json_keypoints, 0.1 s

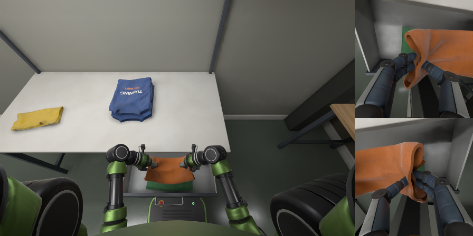R 299 -64 865, 0 10 -99, 1 -99 -10, 5, tips 0 -15 145, 12 6 146, -12 7 147. L 298 154 865, 0 -11 -99, 0 -99 11, 4, tips 0 19 144, 12 -3 146, -12 -3 146. Base. Head 0 57. Camera 100 0 1668, 54 0 -84, 0 -100 0
{"right": {"points": [298.6, -76.1, 984.2, 298.9, -51.7, 866.0, 299.1, -76.3, 863.6], "thumb": [0.0, -15.2, 144.7], "index": [11.5, 6.1, 146.1], "middle": [-11.5, 7.2, 146.7]}, "left": {"points": [297.7, 166.5, 984.4, 297.6, 141.7, 866.3, 297.6, 165.9, 863.7], "thumb": [0.0, 18.7, 143.8], "index": [11.5, -2.9, 146.1], "middle": [-11.5, -2.5, 146.0]}, "base": [0.0, 0.0, 0.000], "head": [0.001, 1.000]}

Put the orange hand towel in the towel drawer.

{"right": {"points": [293.7, -74.5, 936.0, 294.1, -52.1, 817.7, 294.2, -72.0, 815.6], "thumb": [0.0, 13.5, 129.5], "index": [11.5, -15.5, 134.2], "middle": [-11.5, -16.1, 134.5]}, "left": {"points": [292.9, 169.4, 936.2, 292.8, 146.6, 817.9, 292.8, 166.8, 815.8], "thumb": [0.0, -7.7, 131.0], "index": [11.5, 18.4, 133.5], "middle": [-11.5, 18.2, 134.1]}, "base": [-0.1, 0.0, 0.000]}
